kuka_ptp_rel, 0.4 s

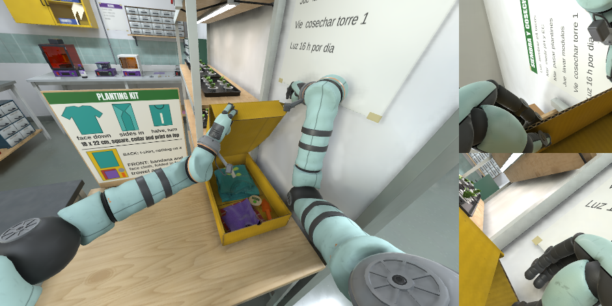R joints 52 34 33 109 39 -107 29, 546 -511 1230, 55 -34 -77, 71 -30 64, 26, tips 12 20 105, 18 58 105, 3 59 105. L joints 87 6 -70 68 -66 -47 148, 535 -272 1214, 65 -76 0, 14 13 -98, 0, tips 13 -38 103, 16 -48 105, 3 -50 104. Torso joints 259. Base. Head -27 30. Camera 131 -43 1402, 71 -39 -58, -45 -89 5

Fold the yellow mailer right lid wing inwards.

R: PTP_REL {A1 -1.32, A2 -0.48, A3 -0.23, A4 -0.80, A5 -1.14, A6 2.74, A7 -0.27}
R: GRIP(26.5)
L: GRIP(0.1)
